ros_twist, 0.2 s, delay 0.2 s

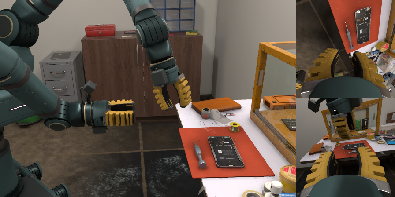R 505 261 124, 70 72 0, 72 -70 -1, 46. L 603 337 151, 33 9 -94, 89 29 34, 30. Camera 1009 -212 447, -63 68 -38, 74 67 -2

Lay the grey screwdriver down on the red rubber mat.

finished: true
